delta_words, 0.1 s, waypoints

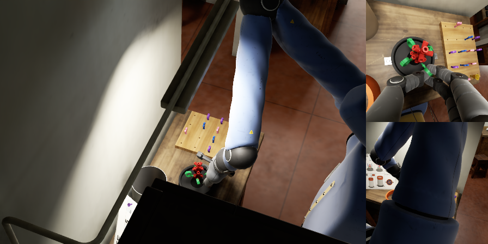R 126 1590 1069, -11 90 42, 52 -31 80, 0, tips 0 -4 175, 15 7 177, -15 3 177. Camera 1655, 1 78 63, 100 -2 0

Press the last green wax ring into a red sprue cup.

R left 8 down 8 tipaway 1 cw 1 tipright 2t500523485i500480490m500481490
